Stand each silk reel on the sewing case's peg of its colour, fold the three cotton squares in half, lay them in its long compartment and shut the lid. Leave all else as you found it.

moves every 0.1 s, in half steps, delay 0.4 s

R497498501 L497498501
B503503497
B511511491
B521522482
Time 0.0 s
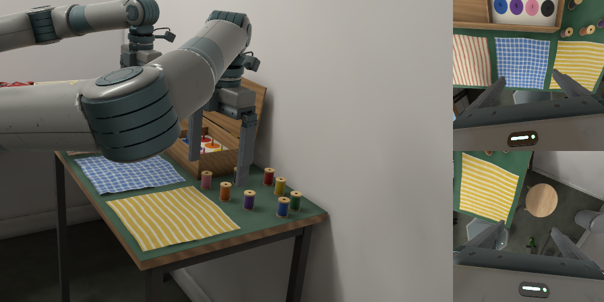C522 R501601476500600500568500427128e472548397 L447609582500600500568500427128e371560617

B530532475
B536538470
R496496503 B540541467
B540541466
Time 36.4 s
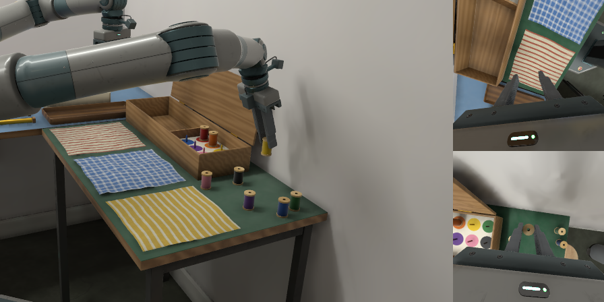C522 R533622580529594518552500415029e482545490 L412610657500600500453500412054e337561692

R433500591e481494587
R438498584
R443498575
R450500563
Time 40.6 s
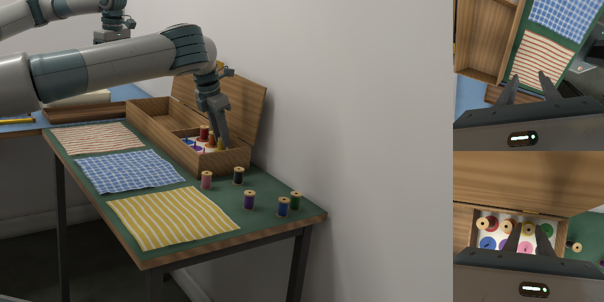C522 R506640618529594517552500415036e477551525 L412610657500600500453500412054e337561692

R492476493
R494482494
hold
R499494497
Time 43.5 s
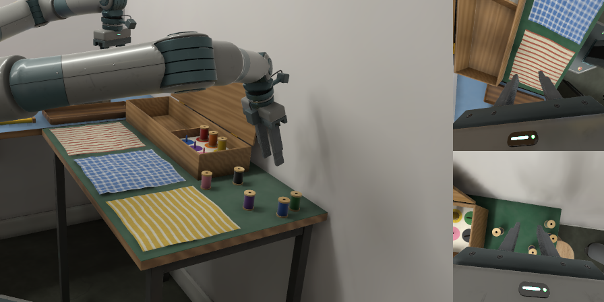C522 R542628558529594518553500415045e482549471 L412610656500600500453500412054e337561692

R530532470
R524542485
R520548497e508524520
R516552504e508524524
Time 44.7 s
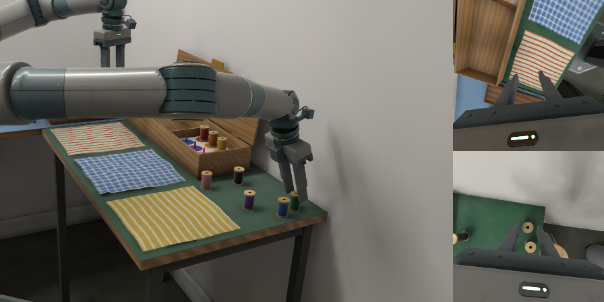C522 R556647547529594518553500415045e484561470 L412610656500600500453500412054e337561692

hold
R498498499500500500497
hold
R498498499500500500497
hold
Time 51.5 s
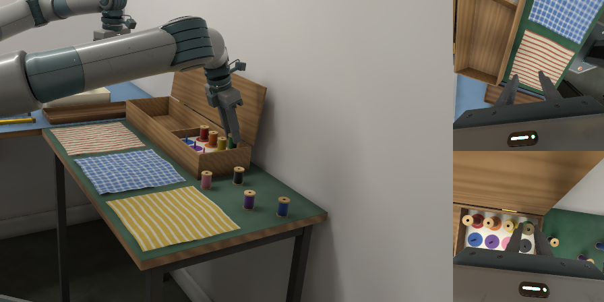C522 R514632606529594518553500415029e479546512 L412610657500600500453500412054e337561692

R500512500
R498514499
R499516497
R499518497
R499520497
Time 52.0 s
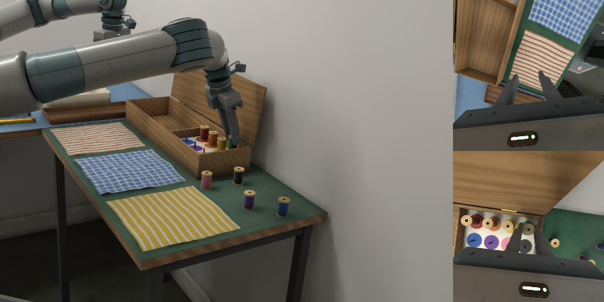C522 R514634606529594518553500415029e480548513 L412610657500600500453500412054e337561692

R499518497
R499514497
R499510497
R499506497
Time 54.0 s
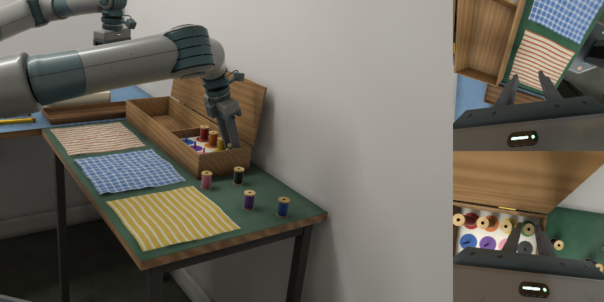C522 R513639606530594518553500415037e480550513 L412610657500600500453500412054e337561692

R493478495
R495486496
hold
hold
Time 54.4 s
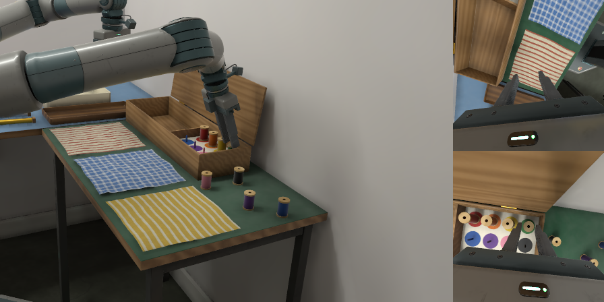C522 R512634605530594518553500415037e480546512 L412610657500600500453500412054e337561692

hold
R500494494
R504488489500500500503
R508480477
R512474468
R516474455
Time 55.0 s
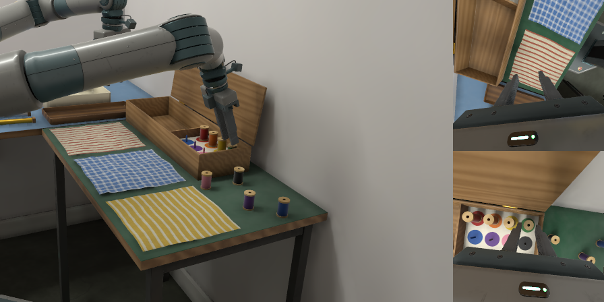C522 R511632605529594518553500415037e479545511 L412610657500600500453500412054e337561692

R521478442
R528488427
R533494414500500500503e509500429
R539498405e507502422
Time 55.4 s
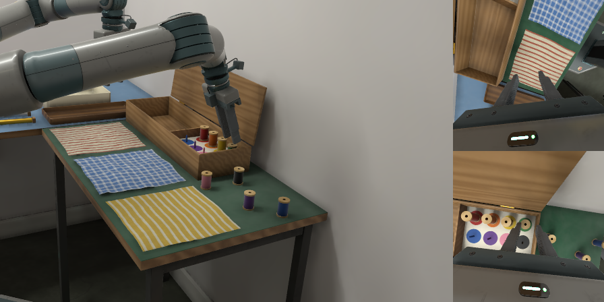C522 R513629601530594518553500415040e480543506 L412610657500600500453500412054e337561692

R541498400e507506417
R541500398e505512415
R541500398e501512415
R542500396e498512418
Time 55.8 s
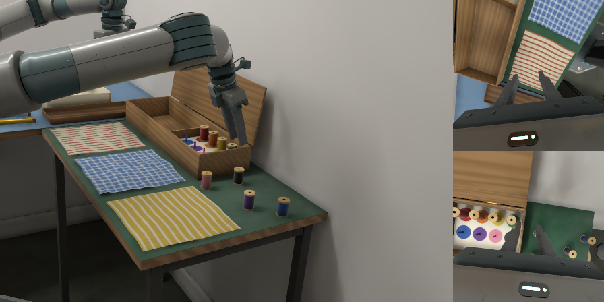C522 R518627588530594518553500415043e481542493 L412610657500600500453500412054e337561692

R541500398
R541498398
R541500398499500502503
R539500404
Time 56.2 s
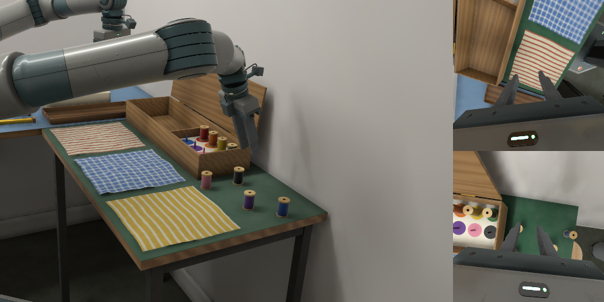C522 R526628570530594518553500415043e482544476 L412610656500600500453500412054e337561692

R536500413
R530504424e491514454
R527508437e491510465
R524520451
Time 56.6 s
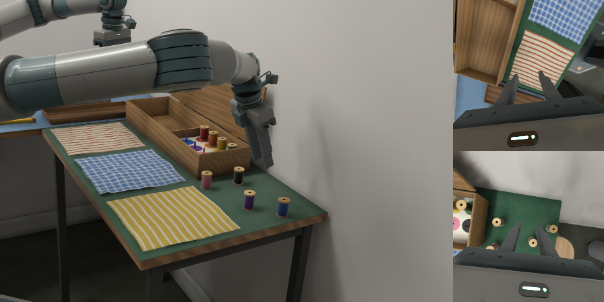C522 R534628552529594518553500415046e480547461 L412610656500600500453500412054e337561692

R525532466
R521542482
R517550493
R516550504
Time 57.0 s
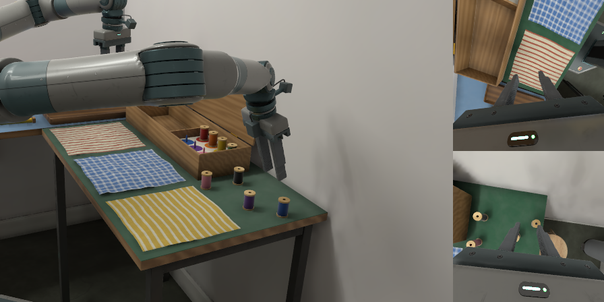C522 R540629538529594518553500415046e478550453 L412610656500600500453500412054e337561692

R512552507
R512546509
R510542508
R506530506
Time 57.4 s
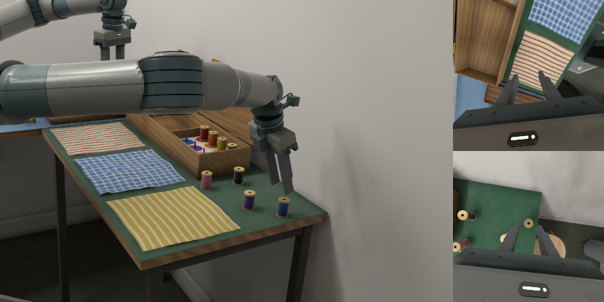C522 R544637535528594518553500415046e479554454 L412610656500600500453500412054e337561692

R505520504
hold
R500502500
hold
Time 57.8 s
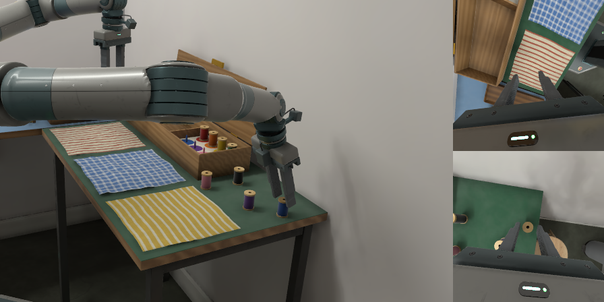C522 R546646537528594518553500415046e481558457 L412610656500600500453500412054e337561692

R497498501501500498497
hold
R498498499500500500497
hold
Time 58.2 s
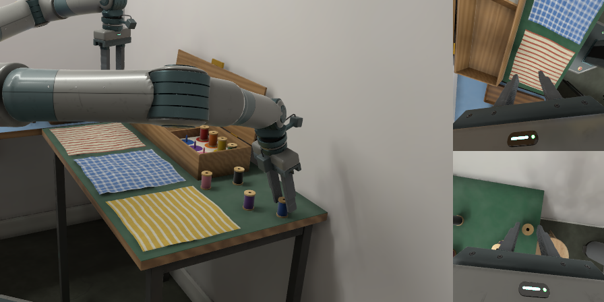C522 R547648537529594518553500415046e481559457 L412610656500600500453500412054e337561692

R498496499500500500497
hold
R496498499500500500497
R498498499
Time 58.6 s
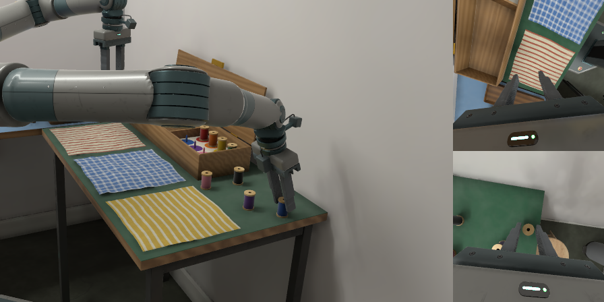C522 R547648537529594518553500415040e481559457 L412610656500600500453500412054e337561692

R498498499500500500497
hold
R498498499500500500497
hold
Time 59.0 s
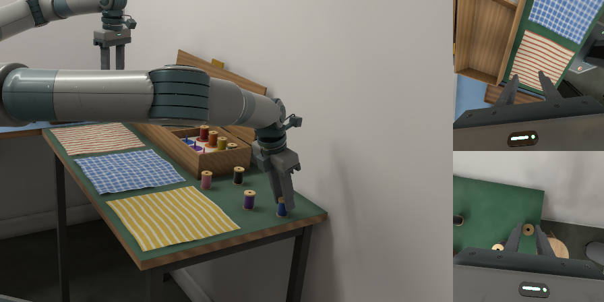C522 R547648537529594518553500415034e481559457 L412610656500600500453500412054e337561692

R498498499500502500497
hold
hold
hold
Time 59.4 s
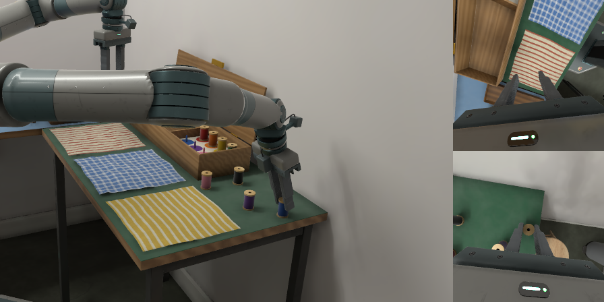C522 R547648537529594518553500415028e481559457 L412610656500600500453500412054e337561692

hold
hold
R497498501
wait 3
R497490501
R497482501
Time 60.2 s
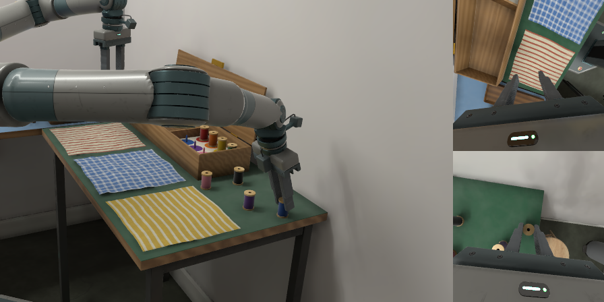C522 R547648537529594518552500415028e482559458 L412610656500600500453500412054e337561692

R498466499e499484504
R496454499e496476501
R498438499
R498426499
R497420501
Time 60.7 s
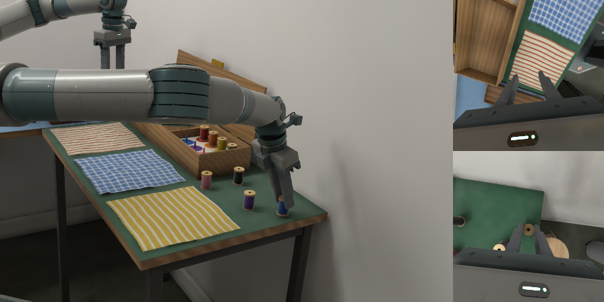C522 R547646538529594518552500415028e481558457 L412610656500600500453500412054e337561692

R494418504
R484426520
R469440538
R455460558e502468537
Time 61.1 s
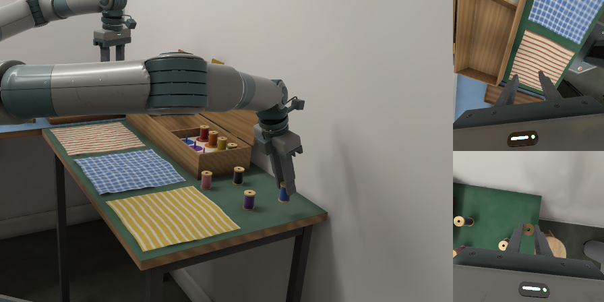C522 R547634538529594518552500415028e480552456 L412610656500600500453500412054e337561692

R446480574
R438492584
R434498589
R434498589
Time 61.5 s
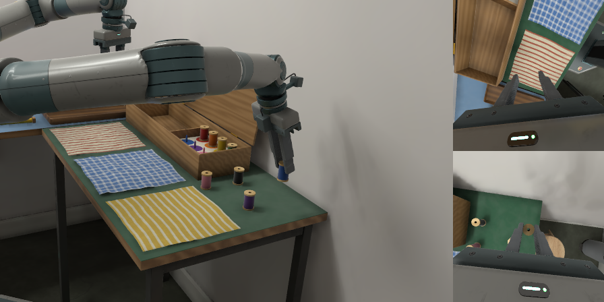C522 R543623543529594518552500415028e479547459 L412610656500600500453500412054e337561692

R434498589e506482572
R434498589e502480575
R432498588
R431498590
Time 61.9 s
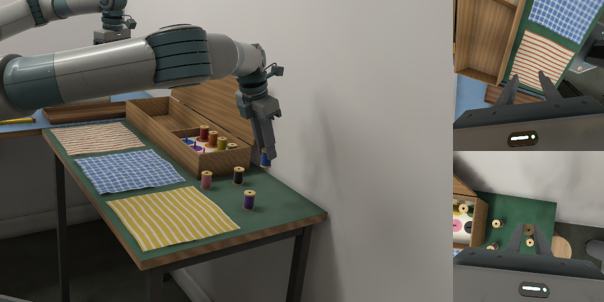C522 R531622559529594518552500415028e480543469 L412610656500600500453500412054e337561692

R433498591
R434498589502498501500
R434498587e492490586
R434498589
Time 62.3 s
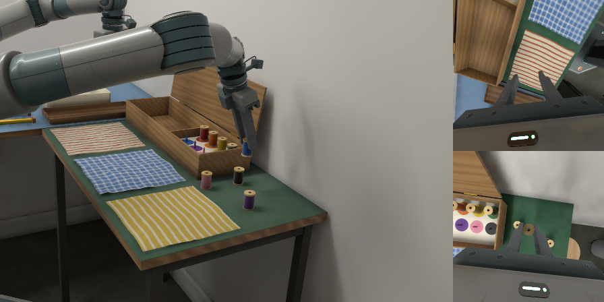C522 R520622575529594517552500415028e481539482 L412610656500600500453500412054e337561692

R434496589
R434496589
R434498589
R434498587
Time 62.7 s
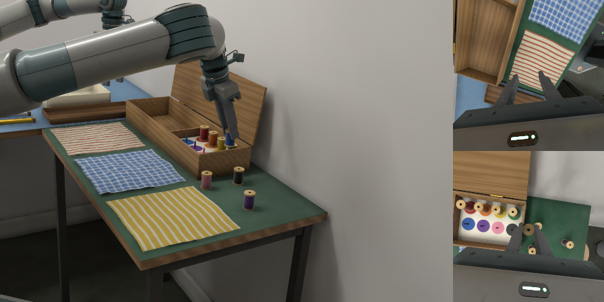C522 R508622592529594518553500415028e479537497 L412610656500600500453500412054e337561692

R434498589e471498598
R435498585
R436498583
R443498575
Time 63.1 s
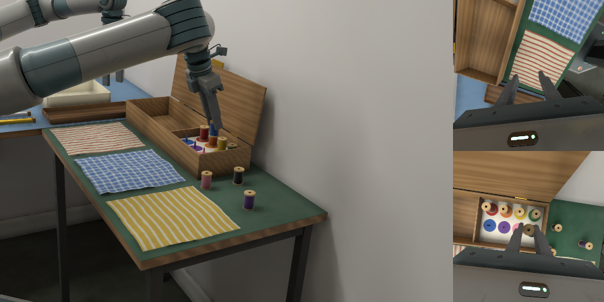C522 R496622608529594518553500415028e476537513 L412610657500600500453500412054e337561692

R451498565
R459500553
R465504543
R476516532
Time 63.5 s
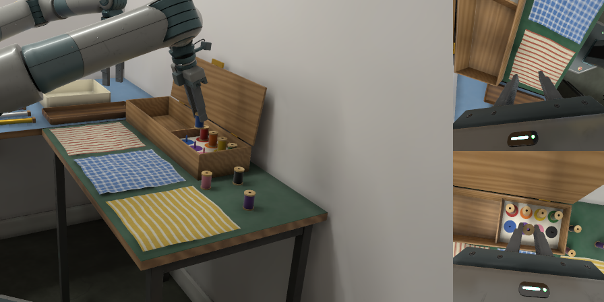C522 R485622624529594518553500415028e470536529 L412610657500600500453500412054e337561692

R482528521
R490538509501500498500
R495540502
R499532497
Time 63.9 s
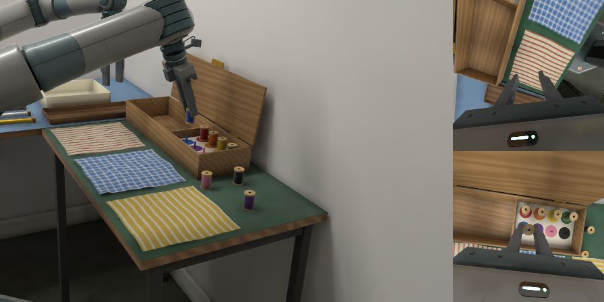C522 R478623633529594518553500415028e466538538 L412610657500600500453500412054e337561692

R499522497
R501510498
hold
hold
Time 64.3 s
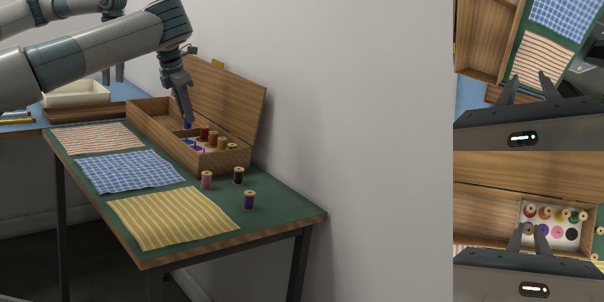C522 R477630634529594518553500415028e466542541 L412610657500600500453500412054e337561692

hold
hold
hold
R500498494
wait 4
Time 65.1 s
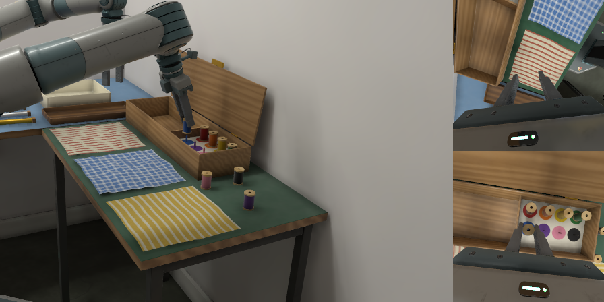C522 R477632634529594518553500415028e466543541 L412610657500600500453500412054e337561692

R499500497
R498504499
R498508499
R500512500
R501514498
R499518497
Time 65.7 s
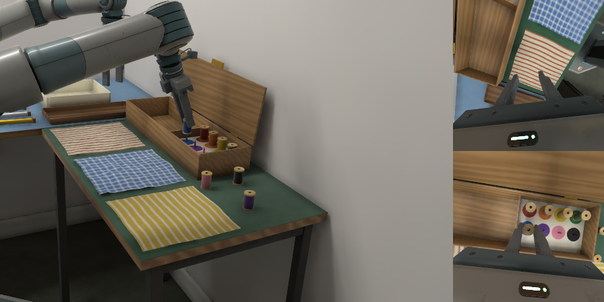C522 R477632634529594518553500415028e466543541 L412610657500600500453500412054e337561692

R499518497
R499520497
R499516497500500500500e497510509
R499514497
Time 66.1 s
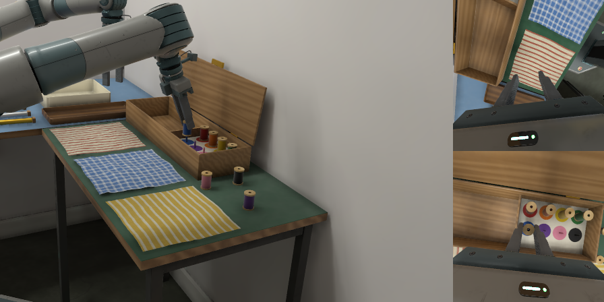C522 R477635634529594518553500415028e467545541 L412610657500600500453500412054e337561692

R499510497
hold
hold
R499500497
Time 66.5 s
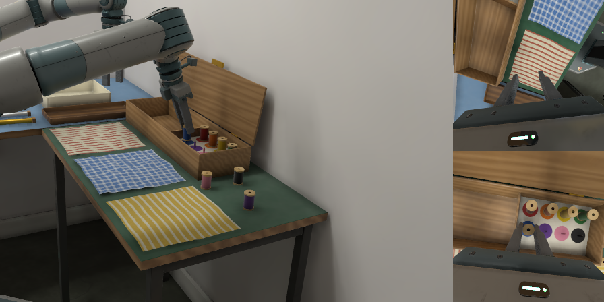C522 R477638634529594518553500415028e466546542 L412610657500600500453500412054e337561692

hold
hold
hold
R501498498500500500509
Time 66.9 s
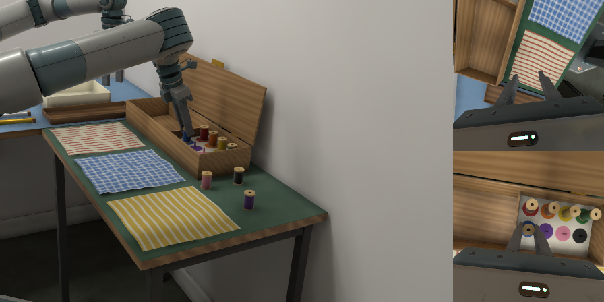C522 R477640634529594518553500415028e466547542 L412610657500600500453500412054e337561692

hold
hold
hold
hold
hold
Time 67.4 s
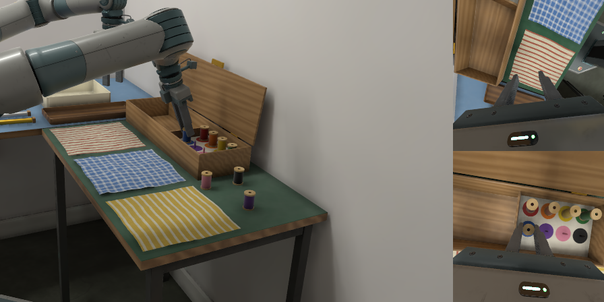C522 R477640634529594518553500415037e466547542 L412610657500600500453500412054e337561692

hold
R498492495
R496488494
R494478494
R492472493
R490468492
R490470492
R492476493
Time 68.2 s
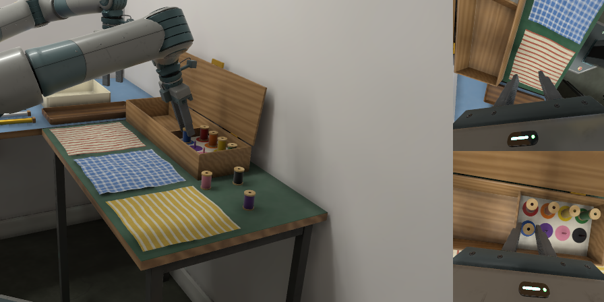C522 R477638634529594518553500415037e466546542 L412610657500600500453500412054e337561692

R493482495
hold
hold
hold
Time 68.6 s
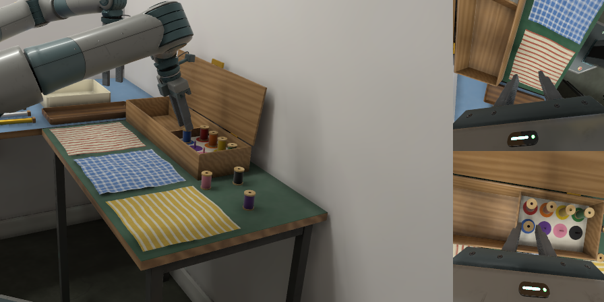C522 R475633633529594518553500415037e466542541 L412610657500600500453500412054e337561692

R503494492
R505488485
R509478476
R515472465500500500503
R521474452
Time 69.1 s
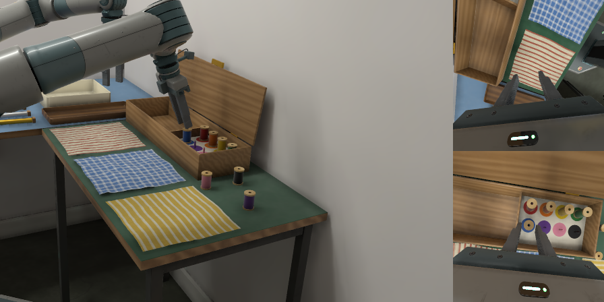C522 R475632633529594518553500415037e466542540 L412610657500600500453500412054e337561692

R529478438
R534486425
R540494412e531488422
R544498403e531492414
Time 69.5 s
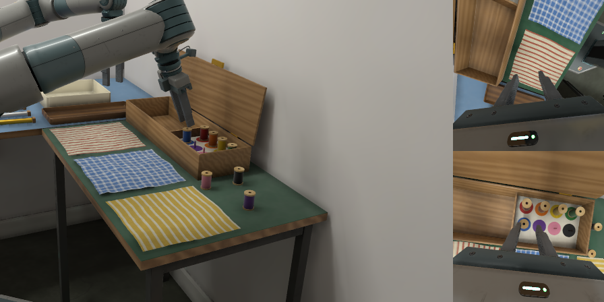C522 R478628628529594518553500415040e468539535 L412610657500600500453500412054e337561692

R548498398500500500503e530494407
R548500396e529502402
R549500394e525504401
R549500394e521504401
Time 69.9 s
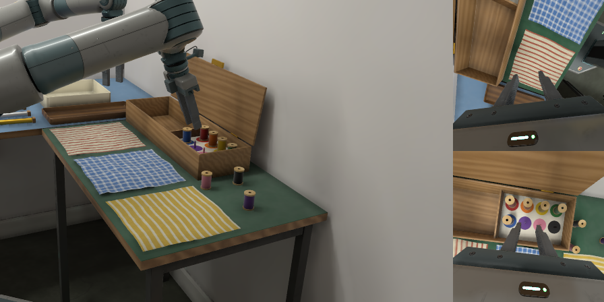C522 R485627613529594518553500415040e473536520 L412610657500600500453500412054e337561692

R549498394e515504399
R547500394e512510402
R547500394e508512401
R549500394e504512401
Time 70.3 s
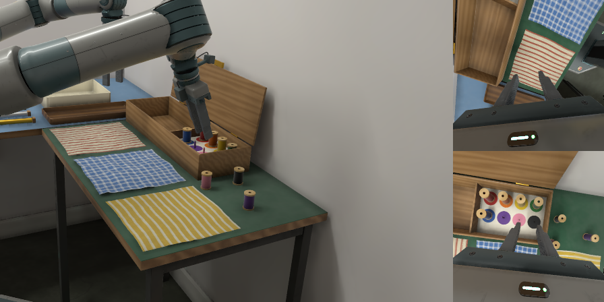C522 R494627595529594518553500415043e478536501 L412610657500600500453500412054e337561692

R549498394
R548500396
R548500396
R544500401
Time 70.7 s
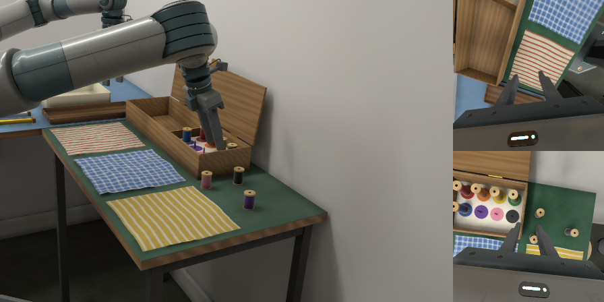C522 R503627576529594518553500415043e480537482 L412610656500600500453500412054e337561692

R542498409500500500503e487516423
R537502422e489518436
R533506433e493528449
R530518447e500542460
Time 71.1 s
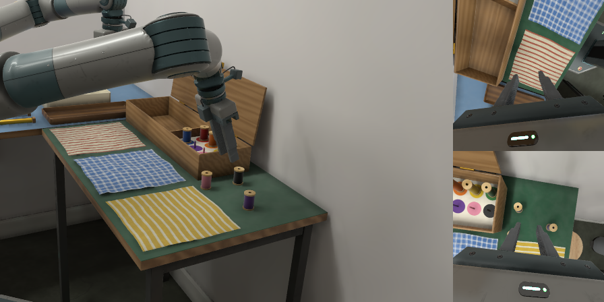C522 R512628557529594518553500415043e479541464 L412610656500600500453500412054e337561692

R527528461e503542474
R523542477
R520548490
R516552502
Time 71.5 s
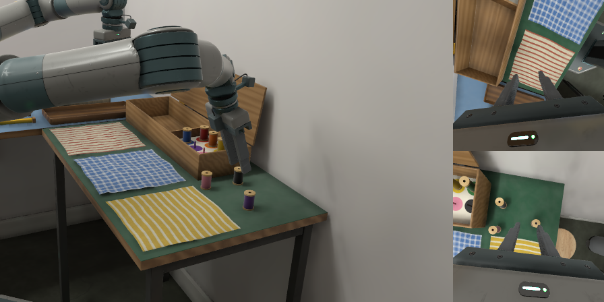C522 R518629544529594519553500415046e477545452 L412610656500600500453500412054e337561692

R514554507
R512552507
R510544508
R509532505
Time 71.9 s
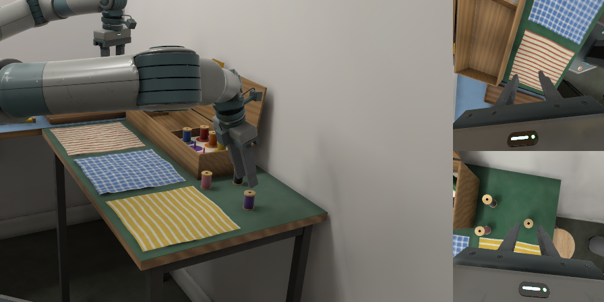C522 R522637542529594518553500415046e478551451 L412610656500600500453500412054e337561692

R505522504
hold
hold
hold
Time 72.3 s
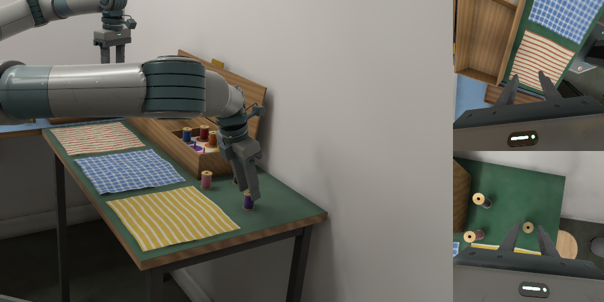C522 R525646543529594518553500415046e480555454 L412610656500600500453500412054e337561692

R498498499500500500497
hold
R498498499500500500497
hold
R498498499500500500497
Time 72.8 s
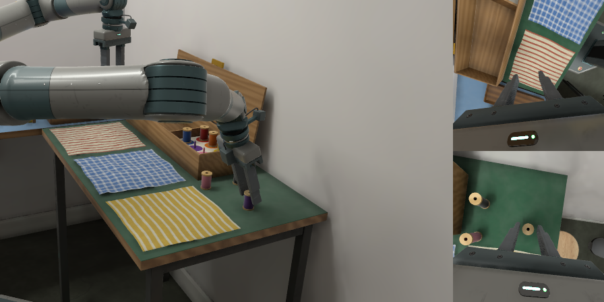C522 R525648543529594518553500415046e480556454 L412610656500600500453500412054e337561692

hold
R498498499500500500497
hold
R498498499500500500497
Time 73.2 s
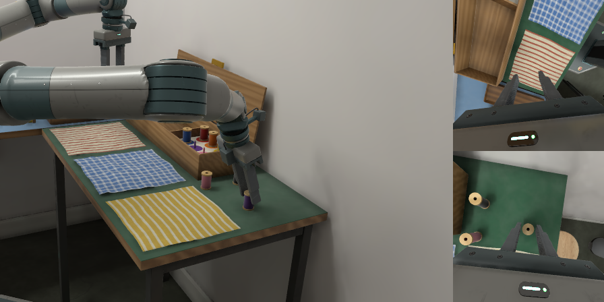C522 R525648543529594518553500415037e480556454 L412610656500600500453500412054e337561692

hold
R498498499500500500497
hold
R498498499500500500497
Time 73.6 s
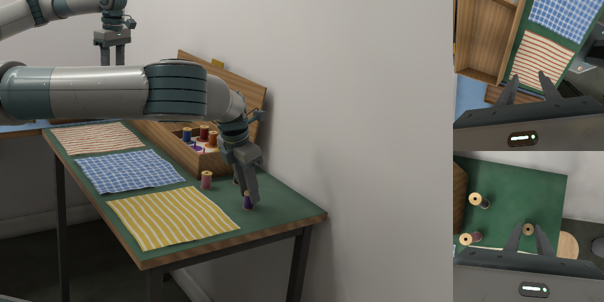C522 R525648543529594518553500415031e480556455 L412610656500600500453500412054e337561692

hold
hold
hold
hold
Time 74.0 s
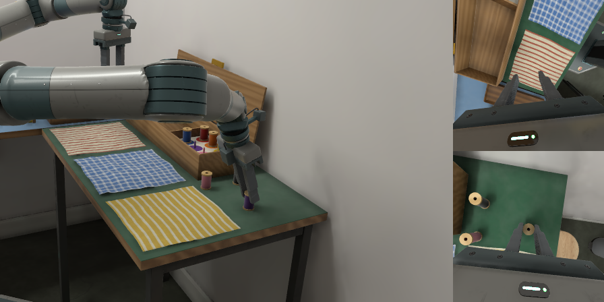C522 R525648543529594518553500415028e480556455 L412610656500600500453500412054e337561692

hold
R497498501
hold
hold
R497498501
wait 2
R498490499
R498482499
R498468499
R498456499
R498440499e494470500
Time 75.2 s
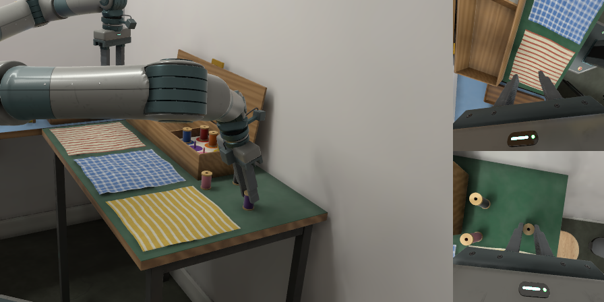C522 R525648544529594518553500415028e480556455 L412610656500600500453500412054e337561692

R498428499
R497420501
R496418505
R488426521
